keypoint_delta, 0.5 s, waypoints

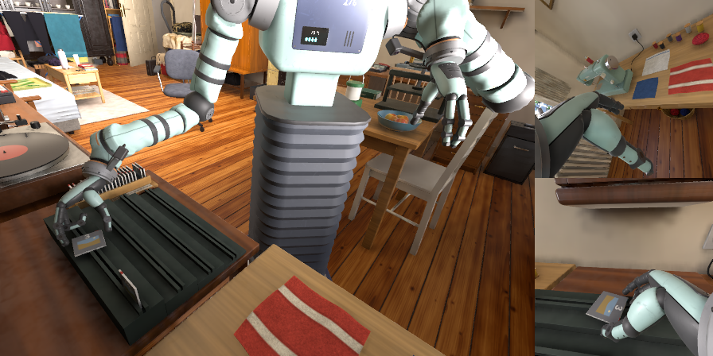R -324 388 383, 42 71 -57, -80 0 -60, 39, tips 13 4 105, 13 75 105, 5 37 63. L 312 157 462, 0 100 0, -13 0 99, 81, tips 13 10 103, 18 -89 104, 3 -90 105. Base. Camera 1217, 4 52 85, 100 -7 0

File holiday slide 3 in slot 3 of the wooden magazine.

R502504498493499496505499504t500507500i500495500m500500500 L500500500500500500500500500 B500500500
